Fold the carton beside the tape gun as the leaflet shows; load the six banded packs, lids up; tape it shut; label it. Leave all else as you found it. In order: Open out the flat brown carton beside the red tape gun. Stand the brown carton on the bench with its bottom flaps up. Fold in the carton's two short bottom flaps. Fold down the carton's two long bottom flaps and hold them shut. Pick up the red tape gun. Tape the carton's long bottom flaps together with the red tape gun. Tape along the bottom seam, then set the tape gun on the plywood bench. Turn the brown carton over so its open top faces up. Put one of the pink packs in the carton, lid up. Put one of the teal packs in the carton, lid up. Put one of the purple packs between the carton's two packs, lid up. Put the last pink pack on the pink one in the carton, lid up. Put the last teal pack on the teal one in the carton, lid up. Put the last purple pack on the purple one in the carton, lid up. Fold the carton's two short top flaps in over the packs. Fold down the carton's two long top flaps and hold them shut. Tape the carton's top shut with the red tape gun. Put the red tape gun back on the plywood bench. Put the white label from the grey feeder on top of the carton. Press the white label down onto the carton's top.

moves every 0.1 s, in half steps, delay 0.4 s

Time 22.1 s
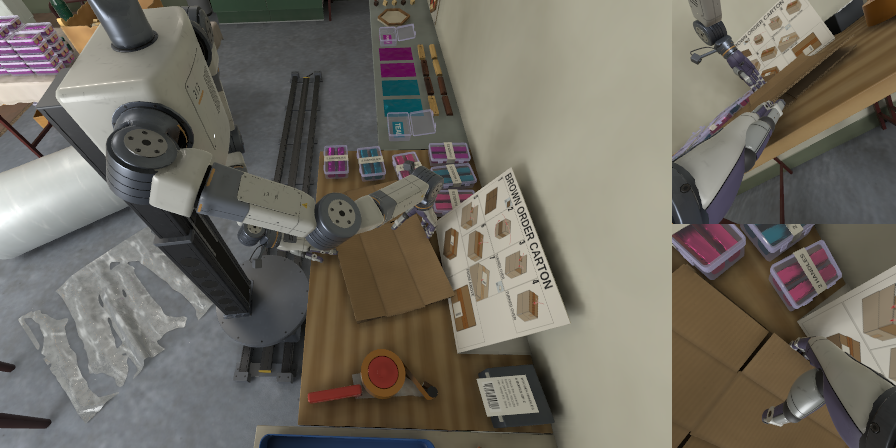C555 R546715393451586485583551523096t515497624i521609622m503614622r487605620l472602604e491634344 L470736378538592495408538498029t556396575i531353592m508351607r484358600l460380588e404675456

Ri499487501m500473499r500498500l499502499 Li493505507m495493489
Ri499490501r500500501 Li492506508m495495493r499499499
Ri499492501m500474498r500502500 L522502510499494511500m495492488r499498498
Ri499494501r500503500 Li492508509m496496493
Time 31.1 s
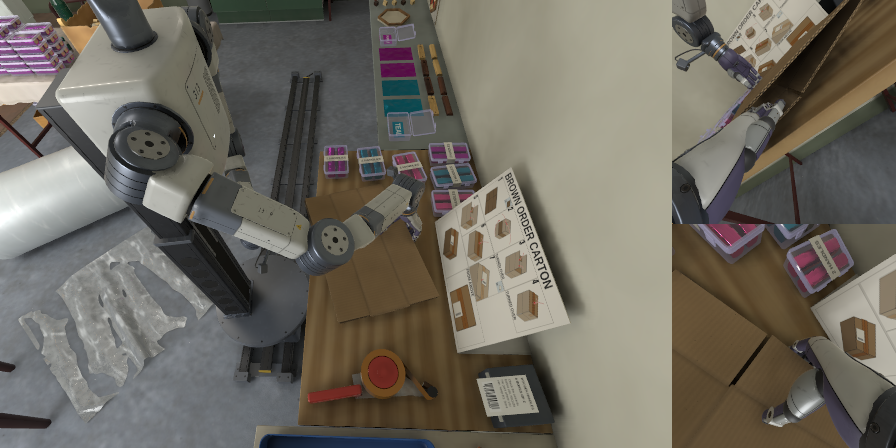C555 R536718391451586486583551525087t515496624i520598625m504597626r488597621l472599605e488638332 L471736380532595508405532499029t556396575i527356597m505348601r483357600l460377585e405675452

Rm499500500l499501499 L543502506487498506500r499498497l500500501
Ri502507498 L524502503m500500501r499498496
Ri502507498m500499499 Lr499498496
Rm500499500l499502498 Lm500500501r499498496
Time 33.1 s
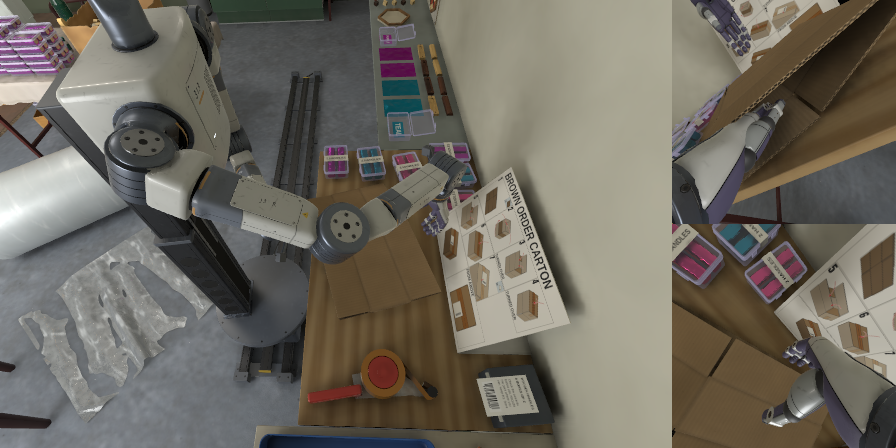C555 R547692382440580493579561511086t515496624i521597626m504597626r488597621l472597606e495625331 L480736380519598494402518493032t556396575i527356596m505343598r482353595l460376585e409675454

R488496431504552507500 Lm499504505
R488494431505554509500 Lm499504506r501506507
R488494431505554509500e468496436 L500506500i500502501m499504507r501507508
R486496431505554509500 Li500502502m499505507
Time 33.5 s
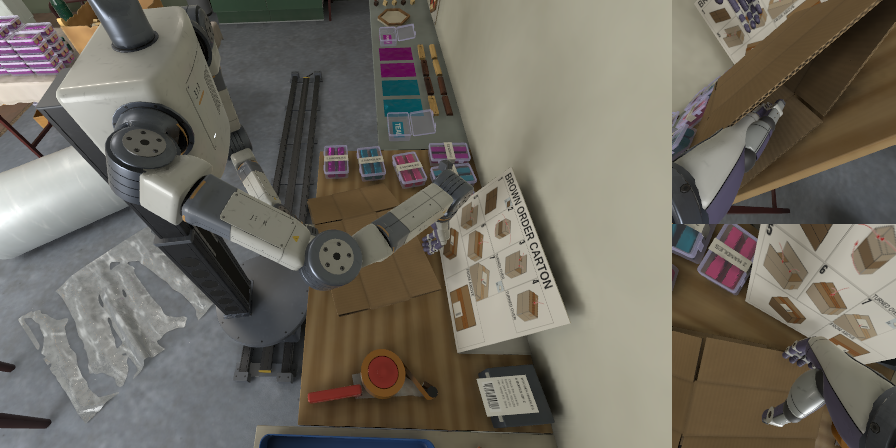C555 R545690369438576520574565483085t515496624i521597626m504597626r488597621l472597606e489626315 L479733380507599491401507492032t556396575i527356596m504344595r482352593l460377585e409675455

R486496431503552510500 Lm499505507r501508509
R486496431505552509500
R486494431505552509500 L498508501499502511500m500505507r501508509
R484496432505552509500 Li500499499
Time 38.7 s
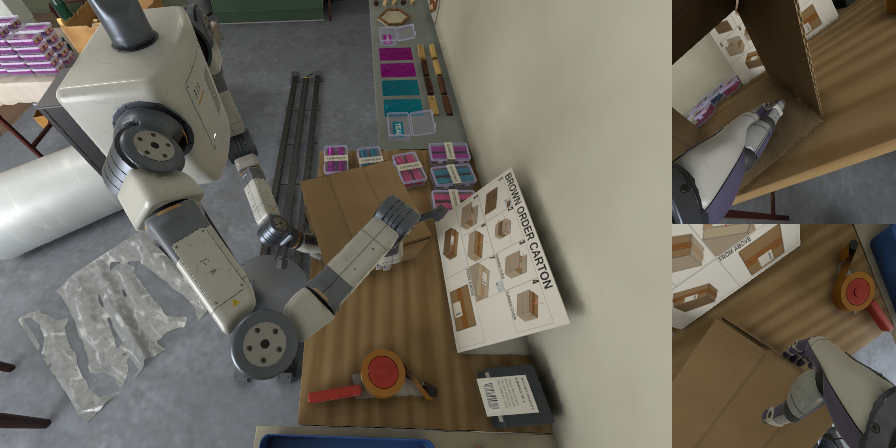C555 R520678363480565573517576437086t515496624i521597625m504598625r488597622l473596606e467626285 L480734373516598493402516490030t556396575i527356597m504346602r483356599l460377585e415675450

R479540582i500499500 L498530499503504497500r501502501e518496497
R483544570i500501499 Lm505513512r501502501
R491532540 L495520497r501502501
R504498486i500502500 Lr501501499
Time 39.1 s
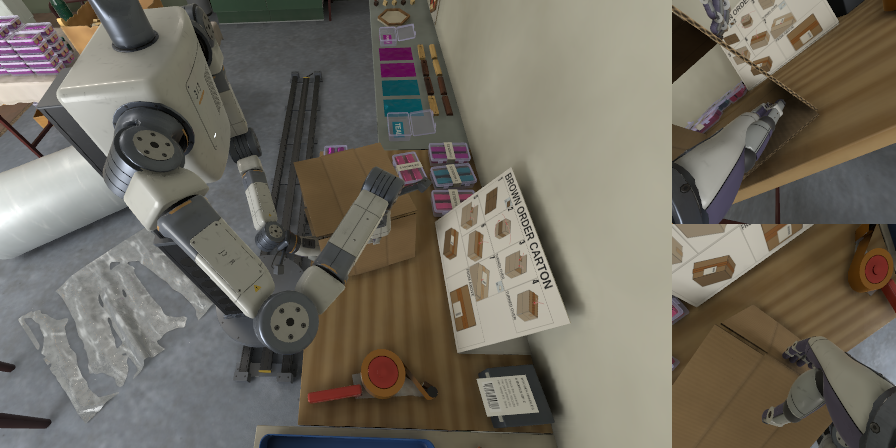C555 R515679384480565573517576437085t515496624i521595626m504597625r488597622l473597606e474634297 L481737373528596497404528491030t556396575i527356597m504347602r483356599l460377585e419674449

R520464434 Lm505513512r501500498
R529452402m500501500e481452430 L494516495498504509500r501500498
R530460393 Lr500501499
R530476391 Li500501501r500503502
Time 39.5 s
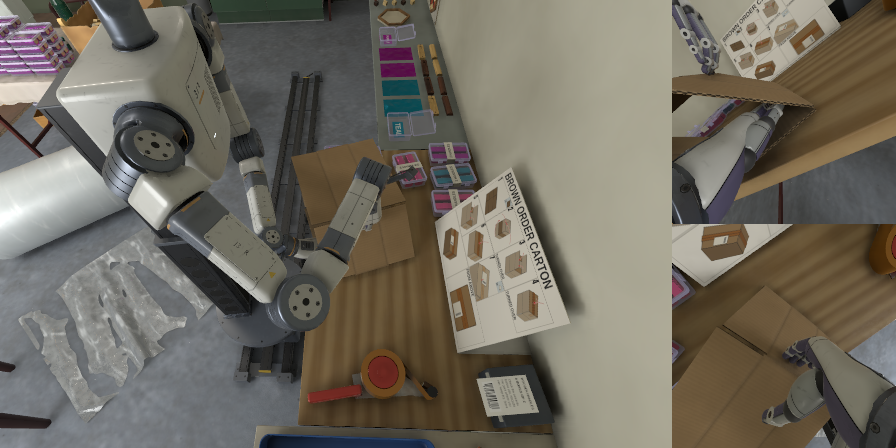C555 R512686395480565573517576437084t515496624i521595625m504596625r488597622l473597606e476638304 L482739373533594498406533492030t556396575i527356597m505346602r483355598l460377585e421674448

R530490391m500501500 L495512497501504510500m505515514r500503502
R532506390 Li500501502r500502501
R532520390 Lm505516515r500501502
R530536393 Li500502502
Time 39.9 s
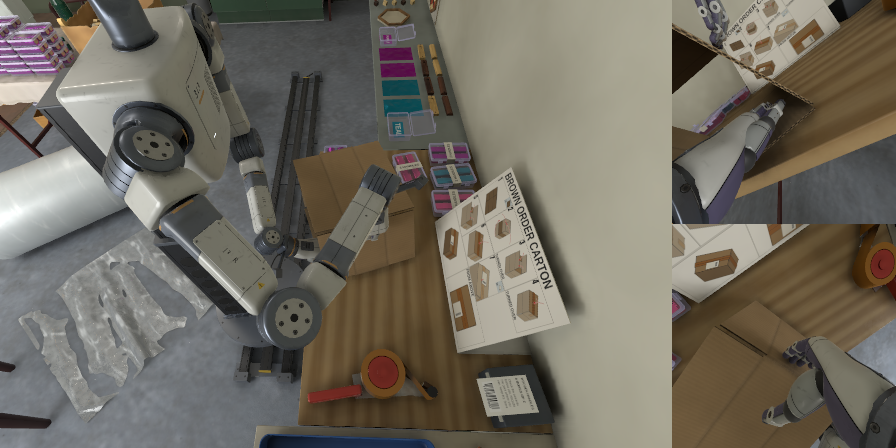C555 R516678378480565574517576438085t515496624i521597626m504596625r488597622l473597606e471629290 L482739373533594497406533492031t556396575i526356596m504345600r483354594l460377585e421674448

R530540397 Li501501501r499501503
R532532397 Lm505517515r499502503
R531516395 Li501502501m505517516
R531502388 Li500501501r499502503
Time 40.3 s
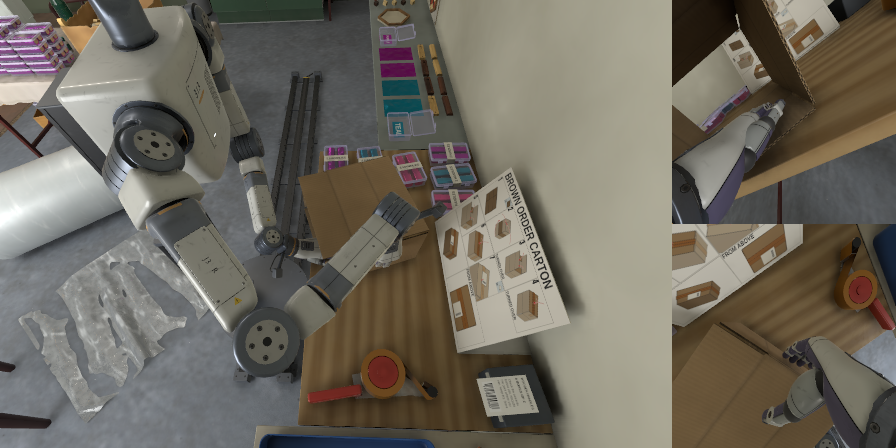C555 R521678360480565574517576438085t515496624i521597626m504597625r488597622l473597606e466626283 L482739373532595498406532492031t556396575i526356596m504345600r483355594l460377585e421674448

R527496402e488474481 Li500502502r499502503
R516496437 Lm505517516r499503504
R507500475
Lm505518516
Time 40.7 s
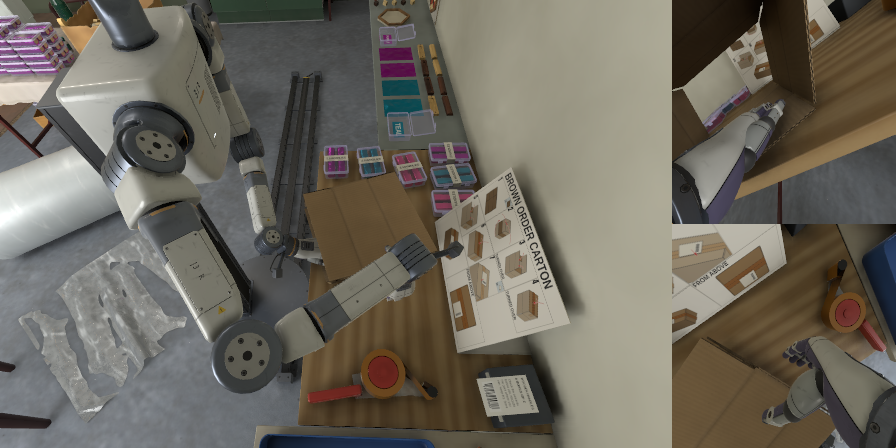C555 R528684337480564574517577438085t515496624i521597626m504597625r488597622l473597606e460622277 L482739373533595498406532492030t556396575i527356596m504346601r483355596l460377585e421674448

Lr500503504
hold
Lr500503504
Lm505517516
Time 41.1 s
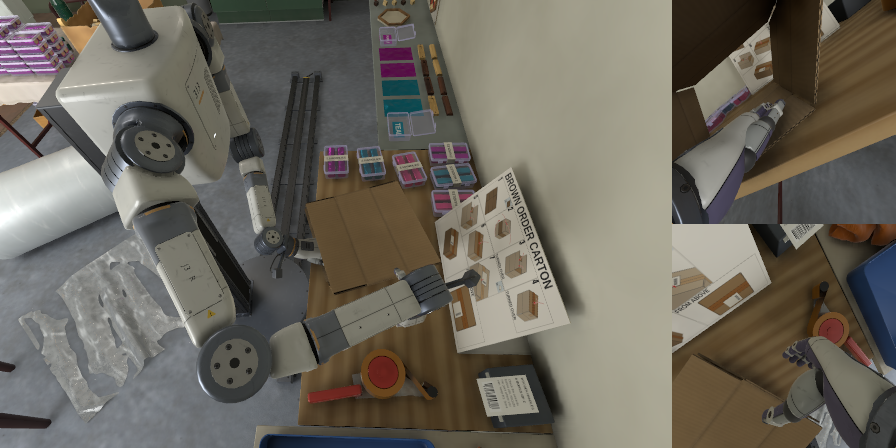C555 R530683326480564574517576438085t515496624i521597626m504597625r488597622l473597606e459620276 L482739373533594498406533492030t556396575i527357597m504346601r482355597l460377585e421674448

hold
hold
Lr499503503
Li500500501m505517515
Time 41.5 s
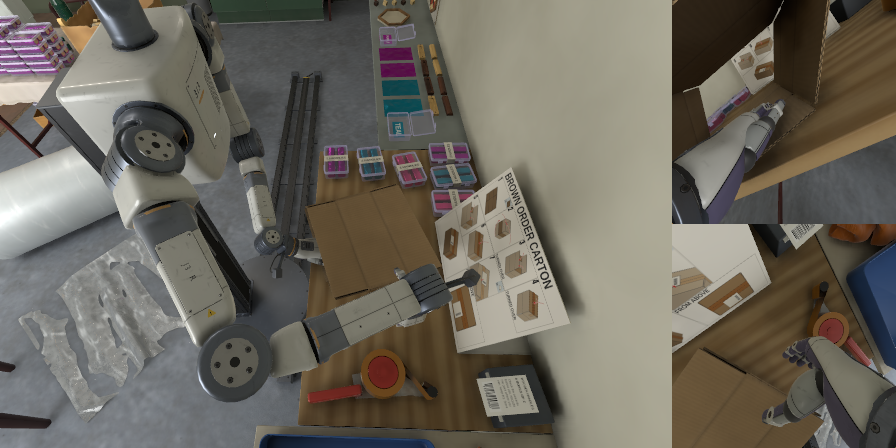C555 R530683327480565574517576438085t515496624i521597626m504597625r488597622l473597606e459620276 L482739373533594498406533492029t556396575i527357597m504347602r482355597l460377585e421674448

R510510497511492495500t500506500i500496500m500495500r500497499l500495502 L489498497e506502513
R522524498526480484500 L475466495e501504523
R530536495540470473500t500506500m500495500r500496500 L447450491i500500499m505516514e484506524
R529540493544466466500t500504500i500497499m500496500r500495500 L414458484m502513510r500499499e460506514
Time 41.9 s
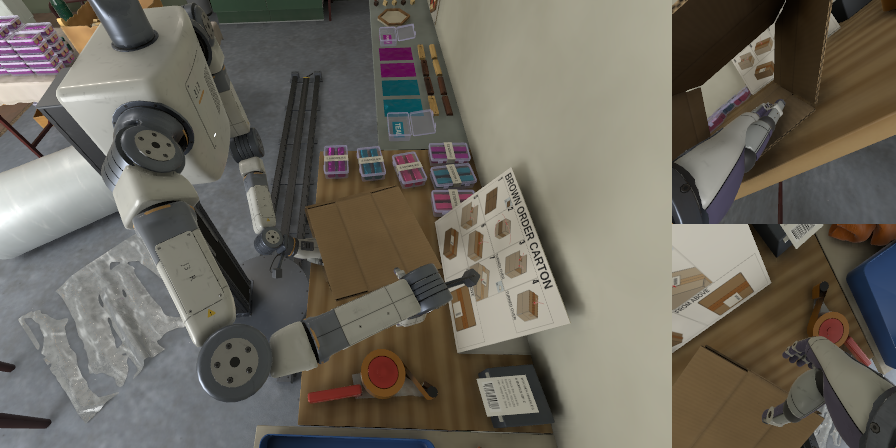C555 R530683327480565574517576438085t515496624i521597626m504597625r488597622l473597606e459620276 L482739373533594498406533492030t556396575i527357597m504346602r482355597l460377585e421674448

R519540492542468460500i500497500 L388474481i500500499m498496497r501498498e444504502
R510538491539470455500t500502500i500501500m500499500 L380480482i500501500m496487489e438504496
R503536489536472452500i500499500 L380480482i500501500m496486487r501498498e437502492
R497536489531474449500 L381482479i500497496m497491491r500499499e438500489
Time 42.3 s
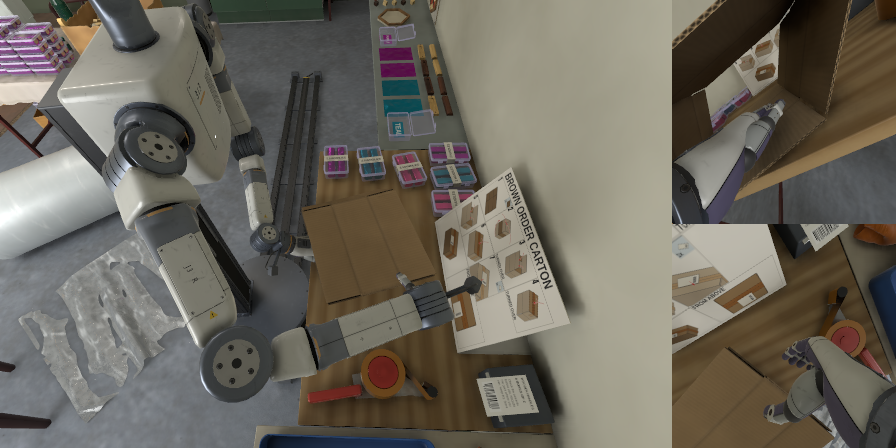C555 R534688327476553581533583456075t515503624i521593626m504592625r488593622l473590609e458624277 L476732372530595497405530493022t556396575i527358599m509362616r482358600l460377585e418675452

R490536488528476446500 L402498500501498510500m498495495
R482534489524478441500t499499500i500499500 L430524540502494529500m499497497
R475530487520480440500 L461546579506488546500
R471528488513480440500 L474552593504486555500
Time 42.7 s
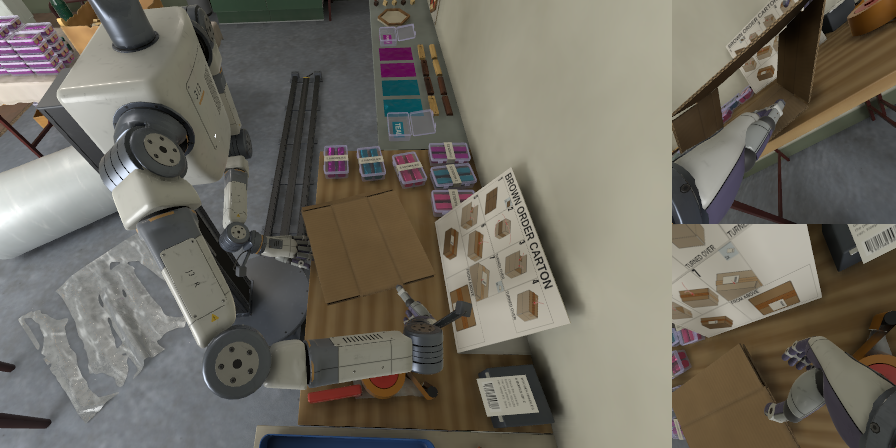C555 R536693325472540587560578483071t515505624i521592626m504590625r488590621l473590609e455630279 L456729369529596497404529494025t556396575i526361603m506352607r483356598l460377585e409675451

R474524489510484449500 L483546597501484558500e494496569
L495534595494484558500e505494574
L511516591488482558500
L520500580482482558500
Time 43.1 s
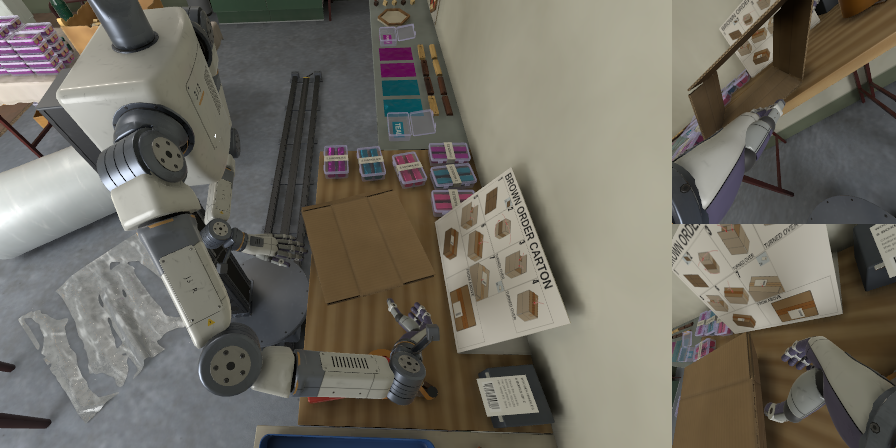C555 R533699323473536589585552505070t515504624i521589625m504590625r488590621l473590609e449640282 L440732375514599500401514490028t556396575i526360601m504347602r482355597l460377585e400675455

R501502502500500500500 L521484571472482554500
L518468561465484550500
L507454558459484546500
R498500501 L496440557454486541500e495464595
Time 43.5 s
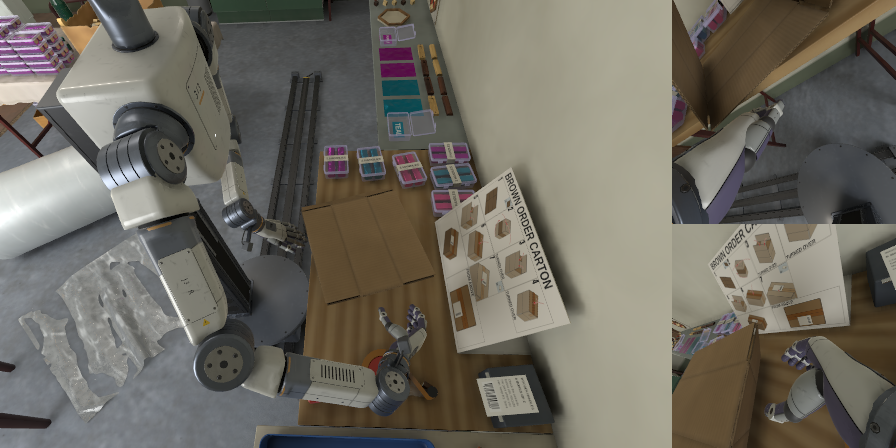C555 R530702321475538589594531513071t515504624i521589625m504590625r488590621l473590609e445644284 L437739395471596494407470479028t556396575i526360601m504347602r482355597l460377585e400673472

L485432563452486535500
L481424570450488528500
L487420575449488519500
L498416576450486509500
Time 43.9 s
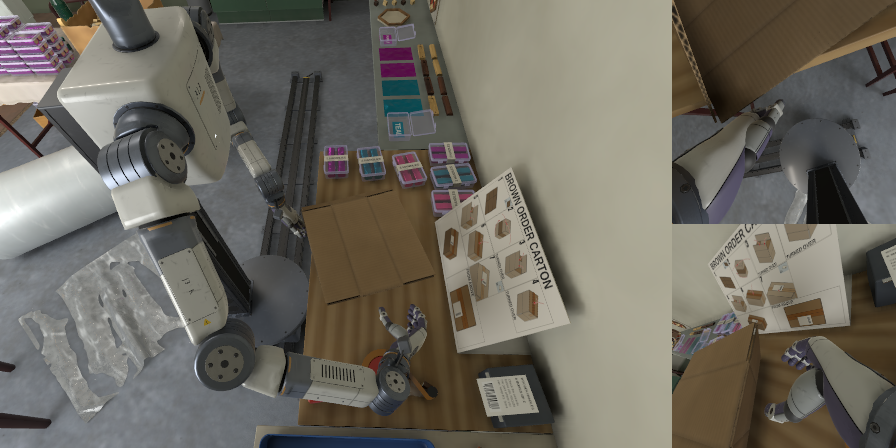C555 R530703321475538589594531513071t515504624i521589625m504590625r488590621l473590609e445644285 L439733404447580473422441480028t556396575i526360601m504347602r482355597l460377585e401671484

L517422570451482498500
L540428565453478489500
L565442556455474482500
L583456548460468477500
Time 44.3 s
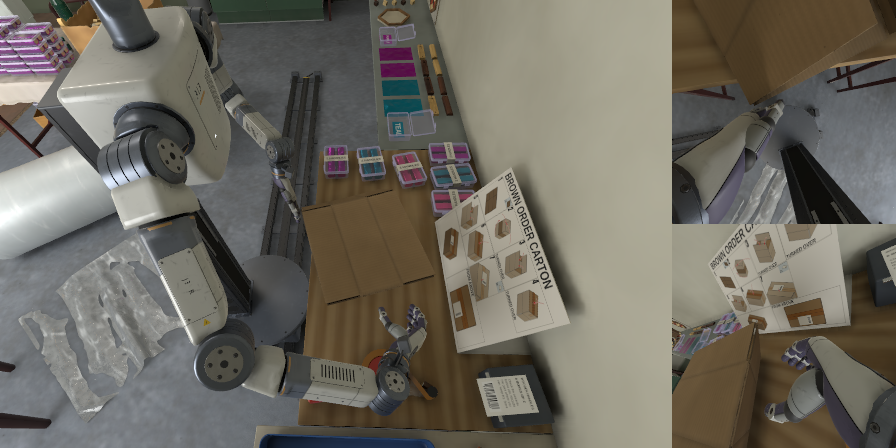C555 R530702322475538589594531513071t515504624i521589625m504590625r488590621l473590609e445644284 L436716418437553443436423499028t556396575i526360601m504347602r482355597l460377585e394655510

L594472543465464473500
L599482539469460474500
L599488537472458475500
L600494535474456475500
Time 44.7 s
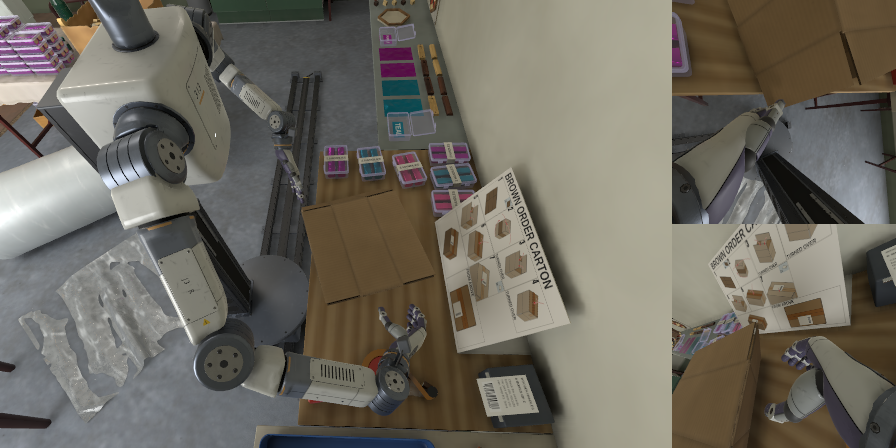C555 R530702322475538589594531513071t515504624i521589625m504590625r488590621l473590609e445644284 L444703428448538424430429512028t556396575i526360601m504347602r482355597l460377585e391643521

L600496533473454473500
L600498533473450473500
L592500535474448475500
L586504535474446476500
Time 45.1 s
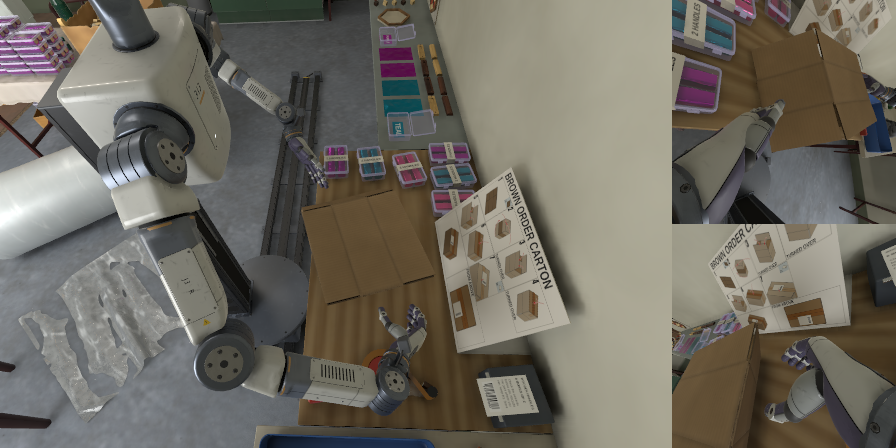C555 R530702322475538589594531513071t515504624i521589625m504590625r488590621l473590609e445644284 L463698436475527407417445506028t556396575i526360601m504347602r482355597l460377585e387642521

L564506527480456481500
L533504513
L509502503497492497500
hold
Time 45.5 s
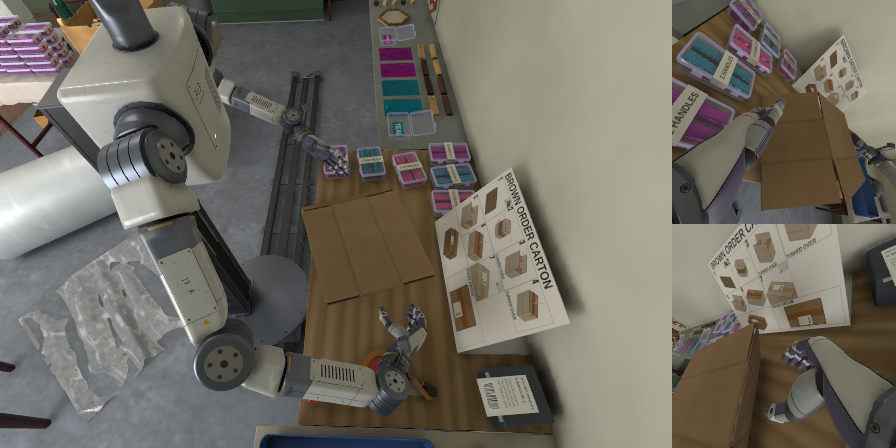C555 R530702322475538589594531513071t515504624i521589625m504590625r488590621l473590609e445644284 L486696444514509401409461483028t556396575i526360601m504347602r482355597l460377585e380658500

hold
hold
hold
R500498500 L501500498
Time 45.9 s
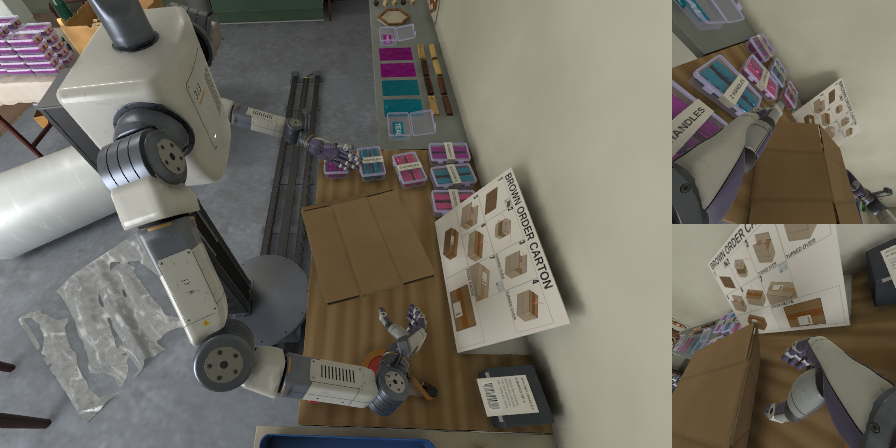C555 R530703321475538589594531513071t515504624i521589625m504590625r488590621l473590609e445644284 L493697447530500404410466472028t556396575i526360601m504347602r482355597l460377585e379662491

L501498498
hold
hold
hold
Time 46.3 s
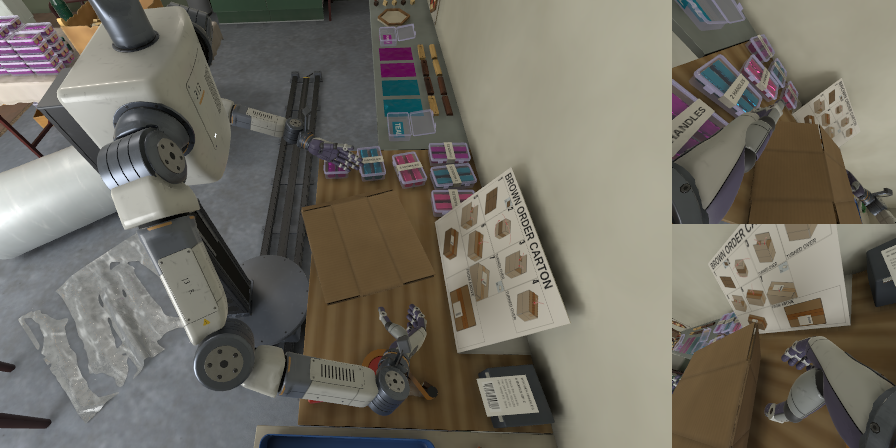C555 R530703322475538589594531513071t515504624i521589625m504590625r488590621l473590609e445644284 L493697447530500404410466472028t556396575i526360601m504347602r482355597l460377585e379662491

Li501496495
Lt510507503i500501501m500502502
Lt522532520i498513512m500513512r501506506l501501502
Lt515562537i496527520m500527518r503516514l503503505
Lt482586546i495528519m500538519r504524518l507509511
Lt441587532i497519511r504529517l510516515
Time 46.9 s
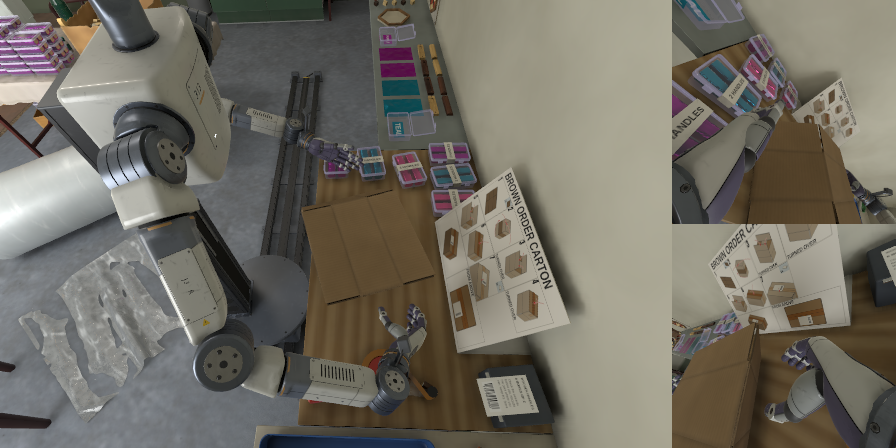C555 R530702322475538589594531513071t515504624i521589625m504590625r488590621l473590609e445644284 L493697446530500404410466472028t556396575i526359601m504347602r482355597l460377585e379662491

Lt443561514m500520506l508512511
Lt467531500i499506502m500510502r501513505
Lt487512497r500506502l502504503
L499502498t495495500i500508502m500508500r500509501l501507504
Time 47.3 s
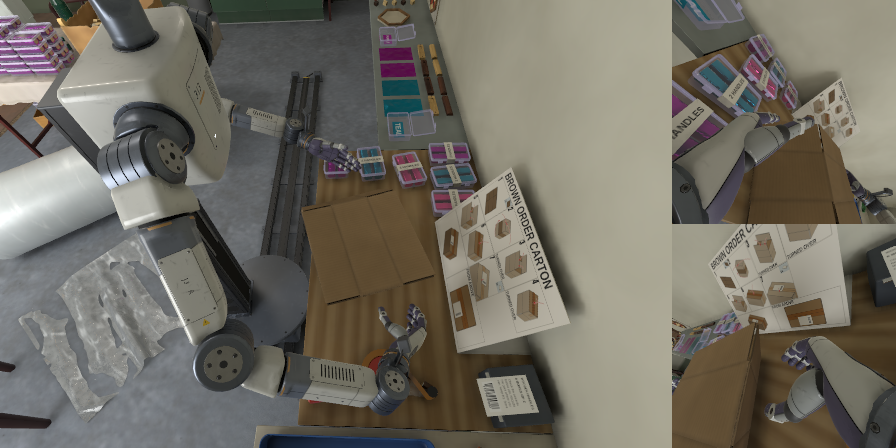C555 R530702322475538589594531513071t515504624i521589625m504590625r488590621l473590609e445644284 L493697446530500404410466472058t573451610i523383619m504373620r485370610l463380589e379662491

L500504494t496486500i500517501m500513500r500514501l502511506
R495500504 L499506490i500515501m500513500r500513500l501509505
R477500521500502500500 L500508487500502500500t500496500i500506500m500512500r500512500
R458500540500504500500 L500508485t500497500i500503500m500505500r500505500l500506503
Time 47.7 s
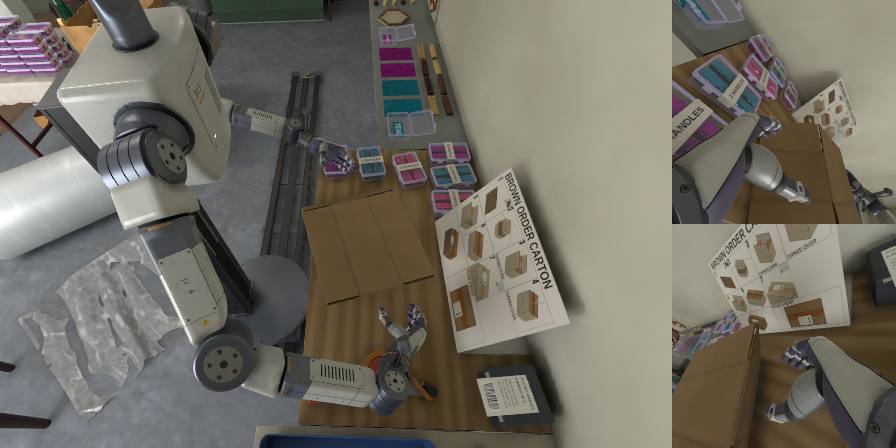C555 R530702322475538589594531513071t515504624i521589625m504590625r488590621l473590609e445644284 L493697446530500404410466472096t519510624i521394624m504393625r487391621l471393600e379662491

R449498553502504501500 L500508485m500503500r500504500
R454498556506504500500 L498508486
R467500558511502503500 L500510485500502500500r500501500
R478502559516502506500 L500510485
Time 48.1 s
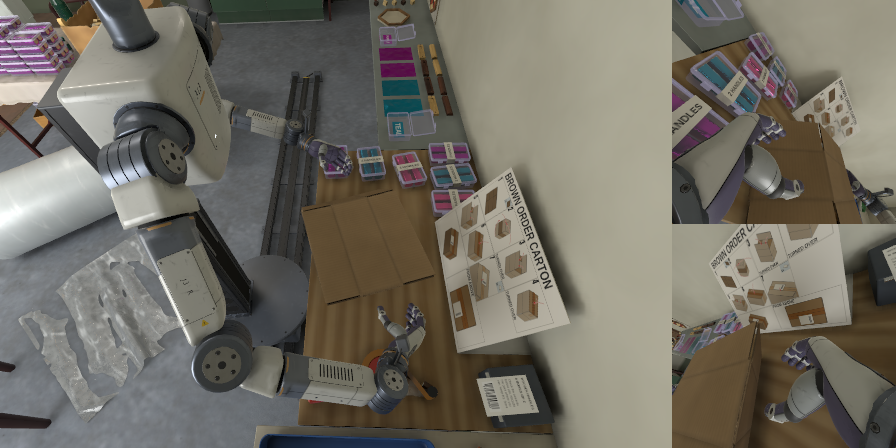C555 R528702323475538589594531513071t515504624i521589625m504590625r488590621l473590609e443644283 L493698445529500404410466472074t515497624i521409625m504407625r487406621l472403606e379663490

R485502561521500506500t501500500e495524518 L500508485
R485504561525500507500e495528526 L500508485
R485502561529500506500e497532532 L500508485500502500500
R482502560530500508500 L500508487
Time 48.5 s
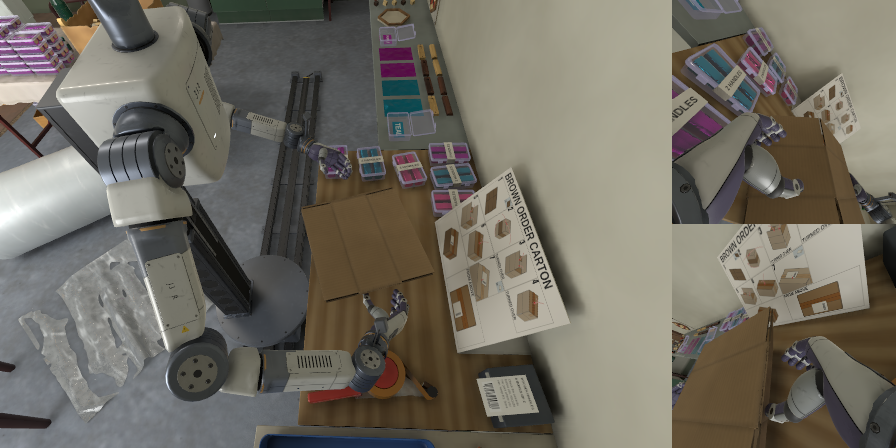C555 R519702335477533591594532512071t514504624i521589625m504590625r488590621l473590609e433646282 L492699441528500404410466474070t515496624i521411625m504410625r487410621l472408608e380664488

R484504557528500508500 L499506490
R486502552525500507500 L500502492
R489502547518500503500t502501501 L498502488
R493498538509500503500t503502501 L500500487499502502500
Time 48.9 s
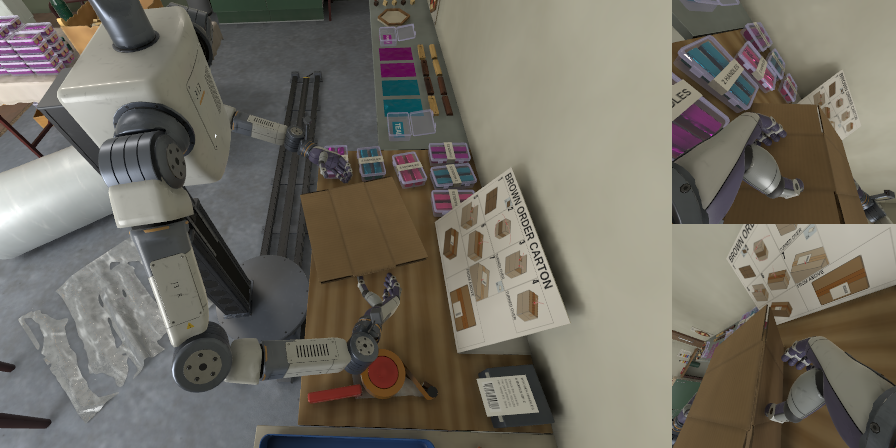C555 R516702347476516596593533517071t515504624i521589625m504590625r488590621l473590609e432652287 L492701439527500404410466474070t515495624i521411625m504410625r487410621l472408608e381665486

R498482521499502511500t503504501 L504486486497502511500
R502462508494502521500 L509466489494504521500r497499501
R503448497491504532500t502505500 L516448491491504532500
R506444492491506538500t502503500 L520442492489506539500
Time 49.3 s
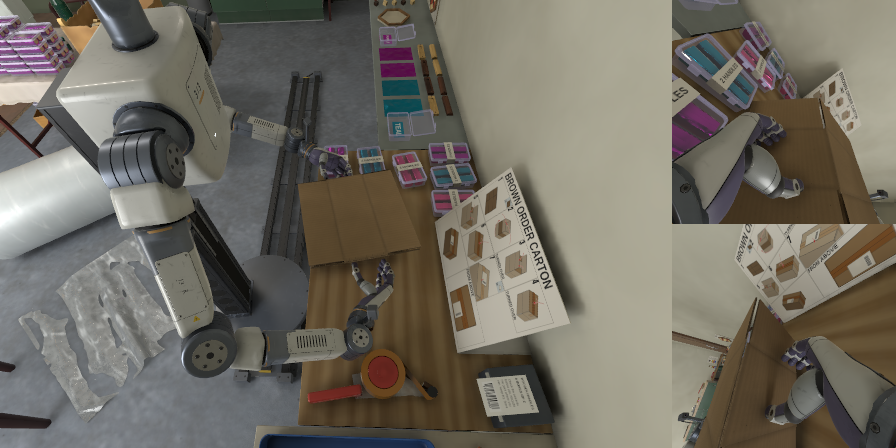C555 R514702355475502597591534522073t513502624i521589625m504590625r488590621l473590609e432656292 L493701438528501404410466474070t515495624i521411625m504410625r489411621l472408608e380665486

R509448489491508538500 L523448493489506539500
R511454486491508538500 L527454494491506538500e599430600
R512460484491508538500t501499500 L533460492491506538500e575462548
R513460479492508542500 L538462488492508542500
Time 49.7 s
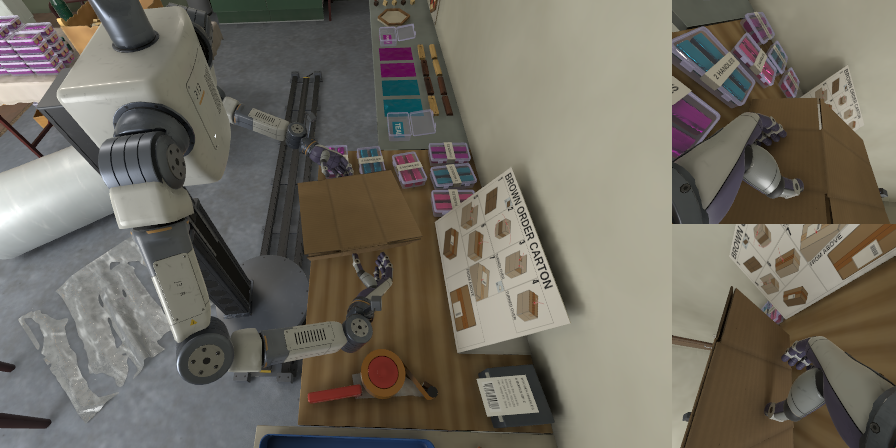C555 R514695357477501597585548520069t515506625i521589625m504590625r488590621l473590609e432649284 L495694436526501403415452477070t515495624i521411625m504410625r487410622l472408608e389657506

R515464479492510544500t500498500 L544466487491508547500r501500500
R516468478493510546500 L550468485492510548500
R516476478493510546500t500497500 L554476484493510546500
R518482478493512546500e530460489 L555484481493512546500
